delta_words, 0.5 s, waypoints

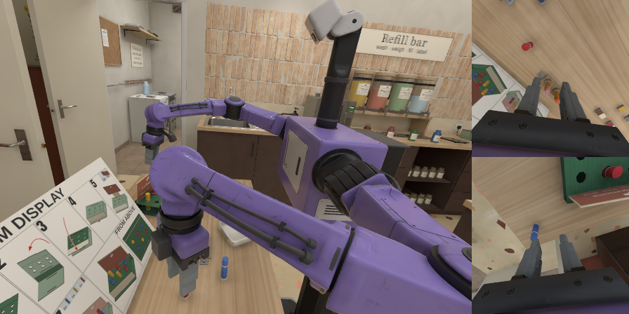R -336 379 880, -18 98 3, -16 0 -99, 33. L -68 355 294, 0 100 0, 66 0 -75, 35. Base. Camera 512, 3 36 93, 100 -9 0

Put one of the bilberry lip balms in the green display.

R left 19 down 38 away 46 tipleft 2 L right 1 B500500500
